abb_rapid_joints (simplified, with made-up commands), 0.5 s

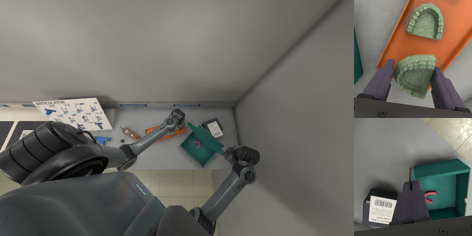R joints 2 -11 4 99 -29 -102 -65, 436 -157 185, 0 10 -99, -100 1 0, 2. L joints -4 -1 -7 87 9 -83 -13, 402 207 69, 0 0 -100, 18 98 0, 58. Torso joints 666. Base. Camera 201 37 952, 26 23 -94, 67 -74 0
T_ROB_R: MoveAbsJ [2.0,-11.1,4.5,98.6,-28.6,-101.5,-65.2], v10, fine, tool0;
T_ROB_R: g_MoveTo 1.9;
T_ROB_L: MoveAbsJ [-3.9,-0.8,-6.7,87.4,9.3,-83.5,-12.9], v10, fine, tool0;
T_ROB_L: g_MoveTo 58.2;
Set_torso [665.7];
Set_base [0.0,0.0,0.0];

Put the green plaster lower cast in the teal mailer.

T_ROB_R: MoveAbsJ [2.1,-11.3,4.7,98.6,-28.6,-101.6,-65.4], v10, fine, tool0;
T_ROB_R: g_MoveTo 3.3;
T_ROB_L: MoveAbsJ [-12.5,5.5,-21.4,105.3,15.8,-91.4,-1.2], v300, fine, tool0;
T_ROB_L: g_MoveTo 56.1;
